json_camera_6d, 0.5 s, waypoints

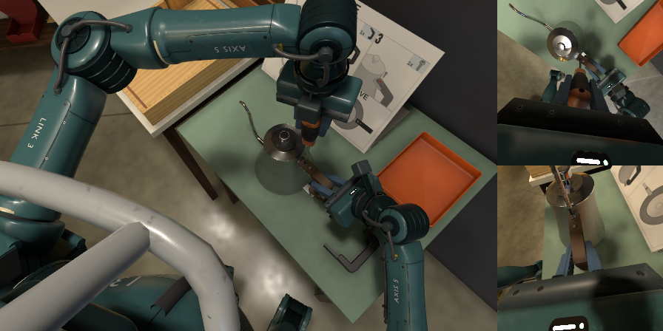R 165 38 687, -45 -28 85, 75 -64 18, 22. L 110 -71 529, 11 40 91, 90 35 -25, 31. Base. Camera 782, -11 -39 -91
{"right": {"position": [0.165, 0.038, 0.687], "rotation": [-0.488, -0.715, -0.501, 0.747, -0.639, 0.184], "gripper": 0.022}, "left": {"position": [0.110, -0.071, 0.529], "rotation": [0.417, -0.850, 0.320, 0.903, 0.347, -0.255], "gripper": 0.031}, "base": [0.000, 0.000, 0.000]}

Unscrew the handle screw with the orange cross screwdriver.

{"right": {"position": [0.165, 0.038, 0.687], "rotation": [-0.488, -0.715, -0.501, 0.747, -0.639, 0.184], "gripper": 0.000}, "left": {"position": [0.108, -0.073, 0.531], "rotation": [0.994, -0.003, -0.114, -0.041, 0.920, -0.390], "gripper": 0.000}, "base": [0.000, 0.000, 0.000]}
